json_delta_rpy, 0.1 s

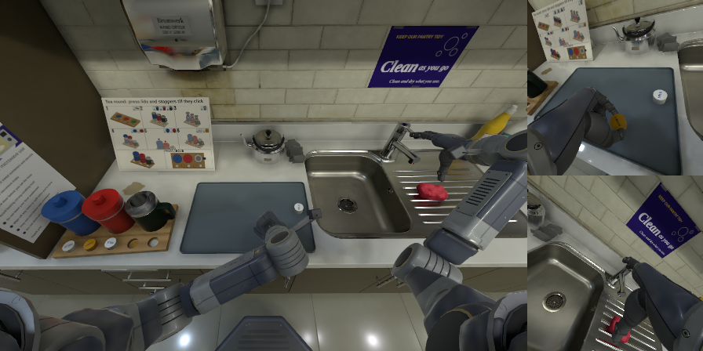R 540 -484 223, 21 0 -98, 98 1 21, 96, tips -12 -11 117, 26 138 102, 4 140 113, -16 134 108, -36 121 88. L 400 -49 62, 21 -28 -94, -80 -60 0, 16, tips 15 -25 124, 15 -66 125, 7 -44 64, -10 -41 57, -22 -41 52. Base. Head 0 49. Camera 112 -2 650, 66 0 -75, 0 -100 0

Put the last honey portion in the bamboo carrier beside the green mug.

{"left": {"position": {"x": -2.2, "y": 23.1, "z": 0.7}, "rotation": {"roll": -0.1, "pitch": 0.1, "yaw": 2.6}, "grip": 0.01}}
